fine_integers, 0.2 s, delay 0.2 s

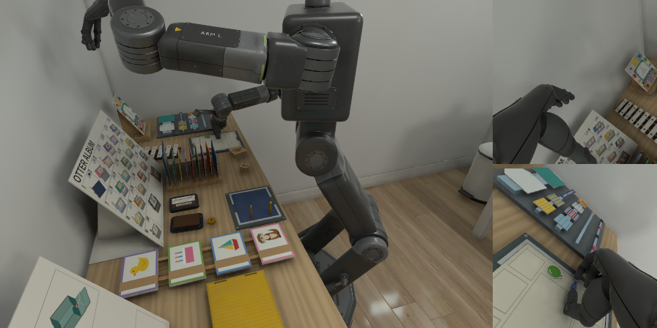R 380 -335 803, 2 -4 -100, 44 -90 4, 10, tips 18 29 107, 18 63 108, 6 45 66, -10 42 58, -22 41 53. L 562 -7 1268, 1 -5 -100, -100 6 -1, 96, tips 15 12 123, 21 -106 124, 4 -106 125, -13 -107 122, -28 -104 102. Base. Camera 41 830 1419, 15 -83 -54, -99 -15 -5
38043,-33466,80315,30221,6987,158,993,1766,2909,10677,1818,6340,10790,643,4464,6582,-1026,4183,5802,-2150,4106,5259,56242,-658,126756,21350,-22629,697,9600,1509,1200,12308,2107,-10571,12421,399,-10626,12528,-1252,-10685,12156,-2814,-10442,10219,0,0,0

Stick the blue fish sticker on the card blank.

38032,-33462,80300,30220,6986,156,1500,1769,2670,10694,1820,6823,10779,644,4466,6573,-1043,4202,5787,-2114,4106,5245,56224,-648,126772,21350,-22629,704,9600,1509,1199,12309,2107,-10571,12422,399,-10626,12528,-1252,-10685,12156,-2814,-10442,10219,-7,-9,2
